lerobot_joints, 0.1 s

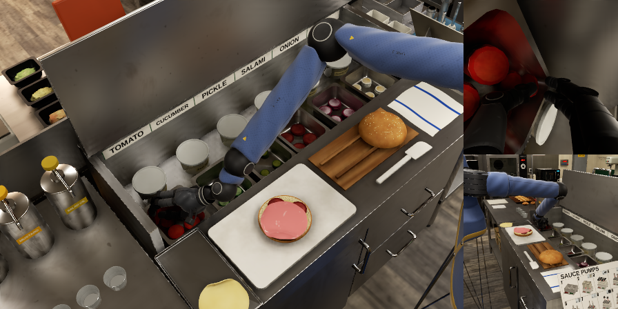R joints 83 19 -123 84 -6 -42 117, 1010 46 70, 81 25 -53, 51 16 85, 13, tips 0 -19 177, 15 17 178, -15 17 178. Torso joints 788. Base. Camera 379 702 1369, 30 -57 -77, -92 -39 -7
{"j1.pos": 82.9, "j2.pos": 19.3, "j3.pos": -122.7, "j4.pos": 84.3, "j5.pos": -5.9, "j6.pos": -42.0, "j7.pos": 117.5, "grip.pos": 9, "thumb_x.pos": 0.0, "thumb_y.pos": -18.5, "thumb_z.pos": 176.7, "index_x.pos": 15.2, "index_y.pos": 17.1, "index_z.pos": 177.9, "middle_x.pos": -15.2, "middle_y.pos": 17.3, "middle_z.pos": 178.0, "t1.pos": 787.9, "forward.pos": 0.0, "left.pos": 0.0, "turn_left.pos": 0.0}

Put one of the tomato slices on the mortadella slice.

{"j1.pos": 82.9, "j2.pos": 18.7, "j3.pos": -118.5, "j4.pos": 81.9, "j5.pos": -18.7, "j6.pos": -36.2, "j7.pos": 122.3, "grip.pos": 8, "thumb_x.pos": 0.0, "thumb_y.pos": -18.2, "thumb_z.pos": 176.7, "index_x.pos": 15.2, "index_y.pos": 16.6, "index_z.pos": 177.9, "middle_x.pos": -15.2, "middle_y.pos": 16.9, "middle_z.pos": 178.0, "t1.pos": 787.6, "forward.pos": 0.0, "left.pos": 0.0, "turn_left.pos": 0.0}
